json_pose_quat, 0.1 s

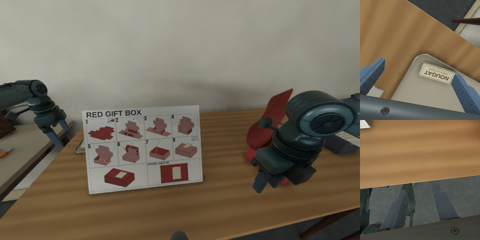R 294 -221 940, 0 0 -100, 26 -97 0, 39. L 543 519 901, 1 -1 -100, 89 45 0, 108. Base. Camera 119 0 1244, 85 -1 -53, -1 -100 0
{"right": {"position": [0.294, -0.221, 0.940], "rotation": [0.000, -0.991, -0.132, -0.002], "gripper": 0.039}, "left": {"position": [0.543, 0.519, 0.901], "rotation": [0.005, 0.523, 0.852, -0.001], "gripper": 0.108}, "base": [0.000, 0.000, 0.000]}

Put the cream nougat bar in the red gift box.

{"right": {"position": [0.293, -0.221, 0.940]}, "left": {"position": [0.543, 0.519, 0.902]}, "base": [0.006, 0.023, -0.032]}
